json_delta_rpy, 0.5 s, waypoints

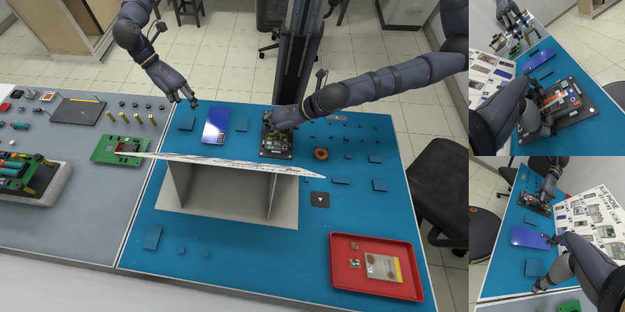R 352 -332 113, 0 1 -100, 29 96 1, 94, tips 15 -8 124, 24 101 126, 6 102 125, -10 40 66, -21 39 60. L 326 -4 26, -11 -7 -99, -16 99 -6, 30, tips 15 -14 107, 16 -75 108, 6 -44 74, -10 -41 66, -21 -39 59. Base. Camera 803 6 649, -46 -18 -87, -27 96 -5

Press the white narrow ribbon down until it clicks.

{"right": {"position": {"x": 0.2, "y": 0.3, "z": 0.1}, "grip": 0.99, "thumb": {"thumb_x": 0.0, "thumb_y": -0.5, "thumb_z": -0.3}, "index": {"index_x": 0.0, "index_y": 0.1, "index_z": 0.2}, "ring": {"ring_x": 0.0, "ring_y": 0.1, "ring_z": 0.1}, "little": {"little_x": 0.2, "little_y": 0.0, "little_z": 0.0}}, "left": {"position": {"x": -0.4, "y": 1.5, "z": 5.7}, "rotation": {"roll": 0.0, "pitch": 0.1, "yaw": 1.0}, "grip": 0.27, "thumb": {"thumb_x": 1.9, "thumb_y": -3.6, "thumb_z": -1.4}, "index": {"index_x": -0.1, "index_y": -0.1, "index_z": -0.1}, "middle": {"middle_x": 0.0, "middle_y": -0.1, "middle_z": -0.3}, "ring": {"ring_x": 0.0, "ring_y": 0.0, "ring_z": -0.3}, "little": {"little_x": 0.4, "little_y": 0.0, "little_z": 0.2}}}
